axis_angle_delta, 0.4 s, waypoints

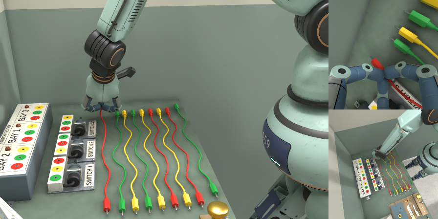R 484 -242 36, 10 -53 -84, 3 85 -53, 2, tips 0 -7 130, 9 4 132, -8 4 132. Base. Camera 455 749 483, -14 -90 -42, -99 15 0

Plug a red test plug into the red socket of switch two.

position: 0.0 1.8 1.6; rotation: 1.00 0.00 0.06 6.6; gripper: 0.0; thumb: 0.0 0.4 -0.2; index: -1.0 -0.4 -0.7; middle: 1.0 -0.5 -0.7
base: 0.0 0.0 0.0
